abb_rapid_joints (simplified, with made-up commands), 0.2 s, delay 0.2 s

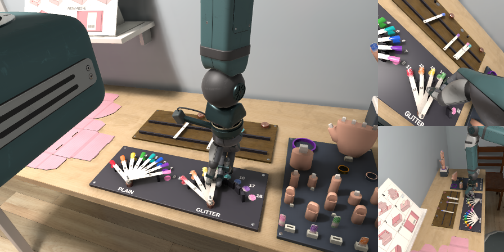R joints 27 70 115 -11 -24, 350 -146 833, -53 -1 -85, 85 -6 -52, 0, tips 43 47 119, 20 46 120, 5 40 63. Torso joints 863. Base. Camera -45 -256 1273, 76 33 -56, 34 -93 -9
MoveAbsJ [26.7,70.2,114.9,-11.0,-24.1], v10, fine, tool0;
g_MoveTo 0.0;
Set_thumb [43.3,46.6,118.9];
Set_index [20.3,46.0,119.8];
Set_middle [5.1,39.6,62.9];
Set_torso [863.2];
Set_base [0.0,0.0,0.0];

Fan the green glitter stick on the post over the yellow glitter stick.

Set_thumb [43.3,45.6,119.9];
Set_index [20.4,45.7,120.2];
Set_middle [5.1,39.7,62.9];
